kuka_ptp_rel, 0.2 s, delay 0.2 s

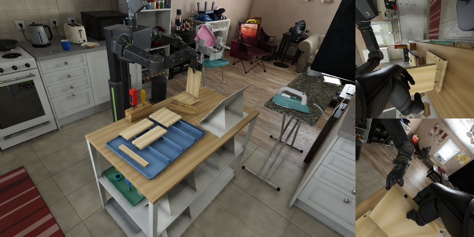R joints 78 10 -78 80 80 -58 -5, 535 124 1043, 2 5 -100, 31 95 5, 9, tips 13 25 104, 18 47 105, 5 46 103, -10 45 101, -22 44 91. L joints 52 66 -73 93 142 -46 -148, 515 225 943, 65 -42 -64, 49 87 -7, 12, tips 14 -22 90, 14 -57 92, 5 -36 62, -8 -33 56, -18 -33 50. Torso joints 780. Base. Camera 977 -1356 1646, -29 77 -57, 92 40 7

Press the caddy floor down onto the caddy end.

R: PTP_REL {A1 -0.53, A2 -0.23, A3 -0.18, A4 -0.66, A5 -0.18, A6 0.44, A7 -0.55}
R: GRIP(0.1)
L: PTP_REL {A1 0.03, A2 -0.12, A3 0.00, A4 -0.22, A5 0.02, A6 -0.12, A7 -0.02}
L: GRIP(12.6)
